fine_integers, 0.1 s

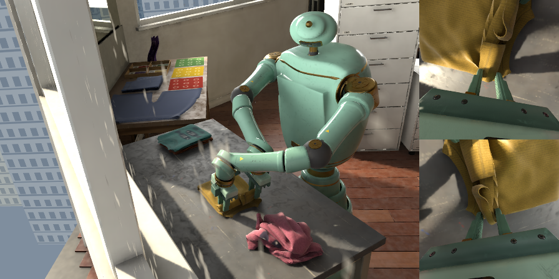R 446 110 839, -1 -22 -97, 0 -97 22, 28. L 582 109 839, -1 -22 -98, 1 98 -22, 28. Base. Camera 1072 1058 1676, -39 -80 -47, -88 47 -8
44582,10996,83864,29153,-24,-98,2785,58184,10870,83851,-111,-31126,3418,2800,0,0,0

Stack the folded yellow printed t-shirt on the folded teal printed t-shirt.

44583,11653,84018,29510,-28,-47,4085,58132,11527,83965,-105,-31187,2884,4099,-1,6,0
